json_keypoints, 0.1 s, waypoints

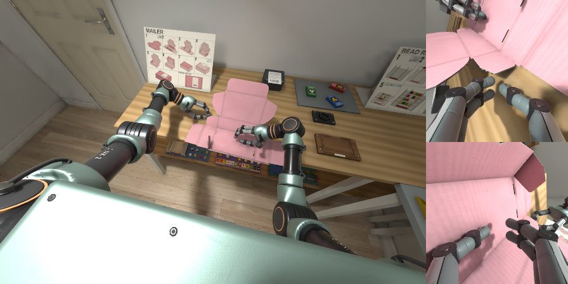R 537 -19 30, 8 77 -64, 19 62 76, 24, tips 0 -20 143, 12 22 147, -12 22 147. L 644 177 31, 7 -80 -59, -39 53 -76, 6, tips 0 12 146, 12 -11 147, -12 -11 147. Base. Head 13 57. Camera 117 17 619, 53 12 -84, 22 -97 0
{"right": {"points": [527.9, -111.3, 106.1, 533.1, -33.1, 12.6, 541.4, -5.6, 46.5], "thumb": [0.0, -19.8, 143.3], "index": [11.5, 21.8, 146.8], "middle": [-11.5, 21.8, 146.8]}, "left": {"points": [635.4, 273.4, 102.4, 639.1, 183.9, 21.5, 649.0, 170.5, 40.8], "thumb": [0.0, 11.8, 145.6], "index": [11.5, -11.1, 147.1], "middle": [-11.5, -10.5, 146.8]}, "base": [0.0, 0.0, 0.000], "head": [0.226, 1.000]}

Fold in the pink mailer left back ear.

{"right": {"points": [524.9, -114.2, 90.8, 526.0, -48.6, -17.8, 541.5, 3.0, 45.0], "thumb": [0.0, -57.6, 146.7], "index": [11.5, 21.9, 147.0], "middle": [-11.5, 21.9, 147.0]}, "left": {"points": [638.9, 260.5, 102.1, 640.7, 172.6, 19.4, 654.1, 159.9, 37.2], "thumb": [0.0, 12.0, 145.7], "index": [11.5, -11.2, 146.6], "middle": [-11.5, -10.2, 146.7]}, "base": [0.5, -0.1, 0.000]}
